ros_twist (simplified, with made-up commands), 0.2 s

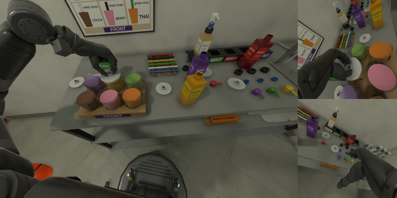R 382 -431 280, 0 0 -100, 100 0 0, 96, tips 15 -12 123, 21 106 124, 4 106 125, -13 107 122, -28 104 102. L 460 246 149, 0 0 -100, -77 64 0, 16, tips 15 -32 124, 24 -63 125, 7 -63 125, -10 -43 55, -22 -42 51. Base. Head 10 45. Camera 168 14 426, 54 12 -83, 17 -98 -3

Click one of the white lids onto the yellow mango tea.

right_twist: {linear: {x: 0.000, y: 0.000, z: 0.000}, angular: {x: 0.00, y: 0.00, z: 0.00}}
right_gripper: {position: 0.096}
right_thumb: {thumb_x: 0.000, thumb_y: 0.000, thumb_z: 0.000}
right_index: {index_x: 0.000, index_y: 0.000, index_z: 0.000}
right_middle: {middle_x: 0.000, middle_y: 0.000, middle_z: 0.000}
right_ring: {ring_x: 0.000, ring_y: 0.000, ring_z: 0.000}
right_little: {little_x: 0.000, little_y: 0.000, little_z: 0.000}
left_twist: {linear: {x: 0.000, y: 0.000, z: 0.000}, angular: {x: 0.00, y: 0.00, z: 0.00}}
left_gripper: {position: 0.001}
left_thumb: {thumb_x: -0.002, thumb_y: 0.008, thumb_z: 0.003}
left_index: {index_x: -0.001, index_y: 0.006, index_z: -0.001}
left_middle: {middle_x: 0.000, middle_y: 0.000, middle_z: 0.000}
left_ring: {ring_x: 0.000, ring_y: 0.000, ring_z: 0.000}
left_little: {little_x: 0.000, little_y: 0.000, little_z: 0.000}
cmd_vel: {linear: {x: 0.000, y: 0.000}, angular: {z: 0.00}}
head: {pan: 0.00, tilt: 0.00}
